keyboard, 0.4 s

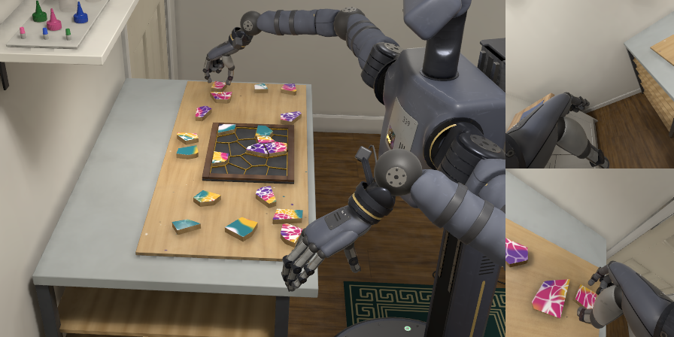R -98 981 2036, 0 100 -1, -97 0 25, 29, tips 15 16 124, 15 77 125, 7 43 74, -10 40 66, -22 39 60. L 125 787 904, 0 100 0, 98 0 20, 96, tips 15 12 123, 21 -106 124, 4 -106 125, -13 -107 122, -28 -104 102. Base. Camera 1867, 1 54 84, 100 -1 0

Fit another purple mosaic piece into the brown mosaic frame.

R> a1 f4 w8 x1
